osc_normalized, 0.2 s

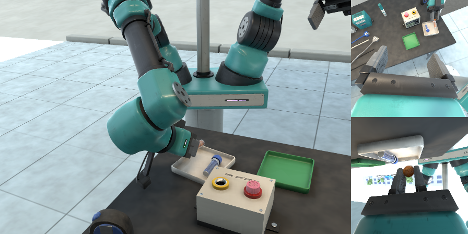R 645 -41 65, -64 46 -61, -55 -84 -6, 22. L 485 302 314, 67 -50 -55, -71 -66 -26, 94. Camera 1275 -5 450, -89 -8 -44, -7 100 -5

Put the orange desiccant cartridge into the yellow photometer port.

[0.013, 0.004, 0.140, 0.022, -0.176, 0.128, 1.00, 0.000, 0.000, 0.000, 0.000, 0.000, 0.000, -1.00]
